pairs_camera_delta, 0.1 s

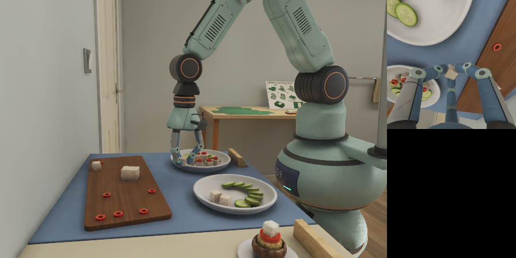R -31 85 758, -4 98 20, -100 -2 -7, 20, tips 0 -18 146, 16 8 147, -16 9 146. Base. Camera 309, 3 -98 -20

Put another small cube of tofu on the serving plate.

position x=+34 y=+8 z=-33 rotation rx=-0.4 ry=+3.9 rz=+0.6 grip=-15 thumb thumb_x=+0 thumb_y=+2 thumb_z=-1 index index_x=-3 index_y=-1 index_z=-1 middle middle_x=+3 middle_y=-2 middle_z=-1
